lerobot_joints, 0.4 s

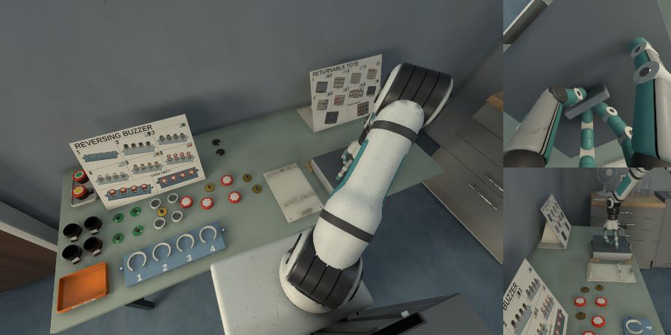R joints 51 50 92 -1 39 -53, 418 -445 871, -2 1 -100, 100 5 -2, 15, tips 0 -16 147, 89 -29 145, 9 12 146, -9 12 147, -89 -29 145. Torso joints 751. Base. Camera 10 160 1688, 55 -19 -82, -33 -95 0
{"j1.pos": 51.0, "j2.pos": 49.6, "j3.pos": 92.2, "j4.pos": -0.7, "j5.pos": 39.1, "j6.pos": -53.1, "grip.pos": 10, "thumb_x.pos": 0.0, "thumb_y.pos": -16.0, "thumb_z.pos": 147.0, "index_x.pos": 89.2, "index_y.pos": -29.0, "index_z.pos": 145.3, "middle_x.pos": 9.1, "middle_y.pos": 12.5, "middle_z.pos": 146.2, "ring_x.pos": -8.7, "ring_y.pos": 12.4, "ring_z.pos": 146.8, "little_x.pos": -89.2, "little_y.pos": -28.7, "little_z.pos": 144.8, "t1.pos": 751.5, "forward.pos": 0.0, "left.pos": 0.0, "turn_left.pos": 0.0}

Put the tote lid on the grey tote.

{"j1.pos": 51.0, "j2.pos": 49.7, "j3.pos": 92.2, "j4.pos": -0.7, "j5.pos": 39.0, "j6.pos": -53.1, "grip.pos": 19, "thumb_x.pos": 0.0, "thumb_y.pos": -23.5, "thumb_z.pos": 146.1, "index_x.pos": 102.4, "index_y.pos": -33.1, "index_z.pos": 137.2, "middle_x.pos": 13.5, "middle_y.pos": 17.7, "middle_z.pos": 146.1, "ring_x.pos": -13.2, "ring_y.pos": 17.7, "ring_z.pos": 146.7, "little_x.pos": -102.4, "little_y.pos": -32.8, "little_z.pos": 137.6, "t1.pos": 751.5, "forward.pos": -0.1, "left.pos": -0.1, "turn_left.pos": 0.0}
